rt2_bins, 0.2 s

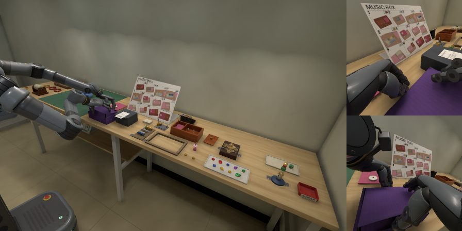R 593 -22 81, 34 19 -92, 85 -49 21, 93, tips 16 -7 123, 29 103 124, 6 103 125, -18 102 121. L 699 9 43, -15 -48 -87, -96 29 1, 0, tips 15 -43 123, 24 -53 125, 6 -53 124, -13 -51 121. Base. Camera -16 -1135 670, 72 53 -45, 62 -78 7

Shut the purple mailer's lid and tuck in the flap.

0 127 129 124 127 148 132 11 128 128 128 128 128 128 128 128 128 128 128 128 128 128 128 128 128 128 255 128 128 128 128 128 128 128 128 128 128 128 128 128 128 128
